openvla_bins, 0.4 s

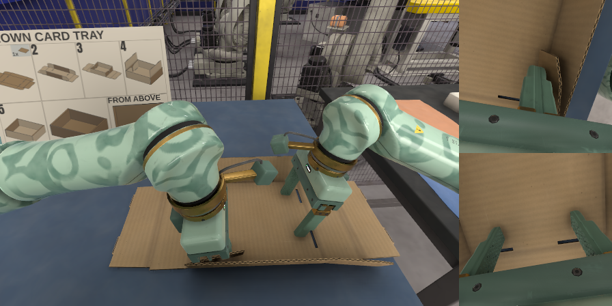R 125 109 441, -26 75 60, -9 -64 76, 85. L -9 148 361, 21 74 64, 3 65 -76, 0. Base. Head -3 40. Camera 383, 0 -77 -64

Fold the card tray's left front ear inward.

128 128 128 128 128 128 197 126 127 129 128 128 128 1 128 128 128 128 128
